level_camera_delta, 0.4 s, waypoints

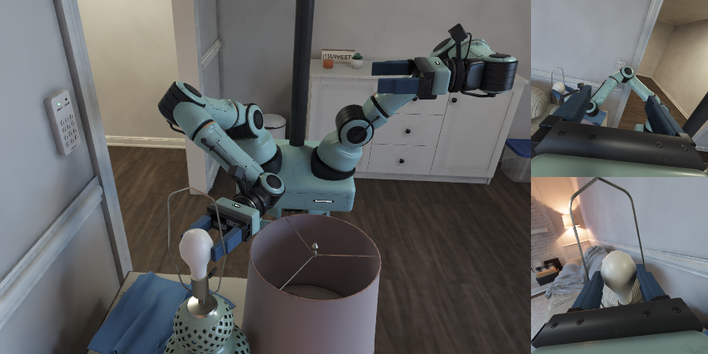R -110 465 558, -53 -1 -85, -85 1 53, 59. L 240 224 808, -99 7 11, 11 -6 99, 94. Camera 1511, 1 50 87, 100 -1 0

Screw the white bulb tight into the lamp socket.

R500502500501505500498 L500500500
